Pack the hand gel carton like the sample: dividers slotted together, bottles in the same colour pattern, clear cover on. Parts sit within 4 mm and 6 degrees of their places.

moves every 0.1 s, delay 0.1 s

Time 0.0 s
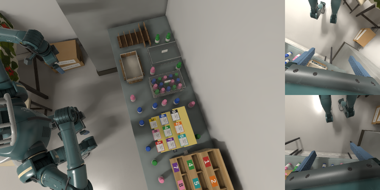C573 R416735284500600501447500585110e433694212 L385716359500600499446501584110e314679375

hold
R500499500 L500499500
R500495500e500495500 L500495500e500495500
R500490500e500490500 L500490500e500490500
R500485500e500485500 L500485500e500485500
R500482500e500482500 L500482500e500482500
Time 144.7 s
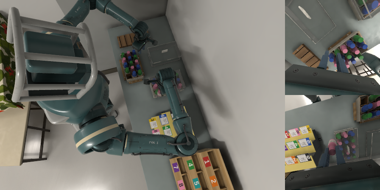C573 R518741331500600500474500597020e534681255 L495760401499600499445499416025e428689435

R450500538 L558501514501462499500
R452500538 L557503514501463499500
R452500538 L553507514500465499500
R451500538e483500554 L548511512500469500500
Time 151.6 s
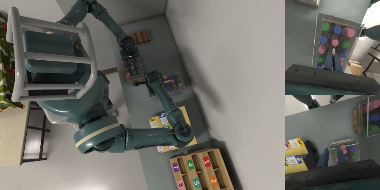C573 R507759333500600500474500597025e533688265 L475770387500600501403500474005e422695435

hold
hold
L499500500
L499495500
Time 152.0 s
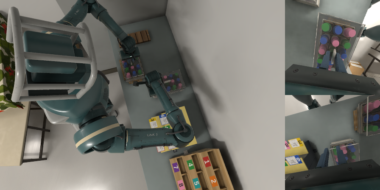C573 R507759333500600500474500597025e533688265 L475771387500600500403500474018e422695435

L499487500
L500473500
L500462500
L500454500e499478505
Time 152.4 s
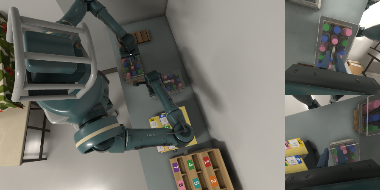C573 R507759333500600500474500597025e533688265 L475763387500600500403500474018e421693436

L500452500e499477505
L500460500e500481503
R500500500 L500474500
L500491500
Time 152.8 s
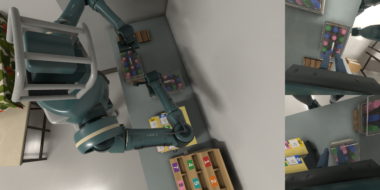C573 R507759333500600500474500597025e533688265 L475746386500600500403500474018e421684438

L500504500
L500507500
L500504500
hold
